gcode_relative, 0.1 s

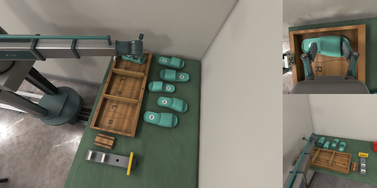R 804 284 66, -12 53 -84, 99 -2 -16, 69. Base. Camera 952 -341 810, -8 41 -91, 98 19 0

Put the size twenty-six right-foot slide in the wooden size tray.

G91 G1 X9.1 Y-7.5 Z7.5 A0.0 B-0.1 C-8.9 S75.5
